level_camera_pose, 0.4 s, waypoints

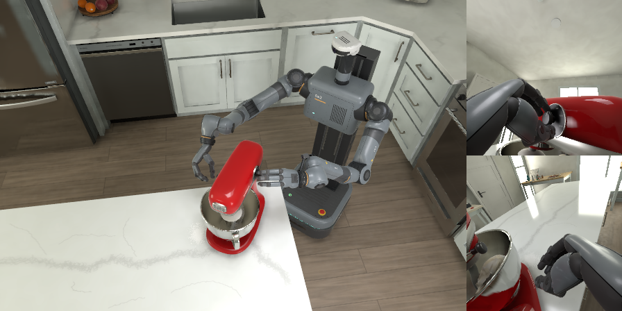R -128 1175 891, 41 68 -61, -90 17 -41, 11, tips 17 33 124, 25 61 125, 6 61 125, -14 61 121. L 83 1053 801, -96 23 14, 27 77 57, 26, tips 17 -25 123, 25 -66 125, 6 -68 124, -14 -65 121. Base. Camera 2255, -2 76 65, 100 2 0
R468794473541568439410517459011t500500500i500500500m500500500r500500500 L521763450404523514527577557026t500500500i500500500m500500500r500500500 B500500500

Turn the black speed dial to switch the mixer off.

R468794473541568439410517459012r500501500 L521763450404523514527577557022i500502499m500506500r500508500
